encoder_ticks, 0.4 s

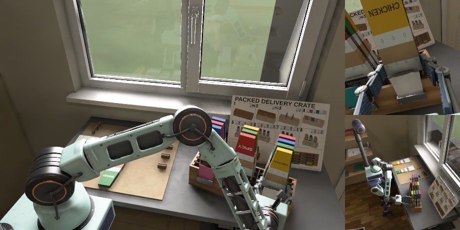R joints 65 68 -30 90 119 88 35, 325 -596 148, 93 -26 -25, -26 -96 0, 75. Torso joints 383. Base. Camera -342 -384 846, 82 18 -55, 21 -98 -1
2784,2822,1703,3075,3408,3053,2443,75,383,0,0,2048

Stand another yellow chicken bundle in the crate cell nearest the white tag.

2783,2821,1703,3076,3407,3052,2444,97,383,0,0,2048
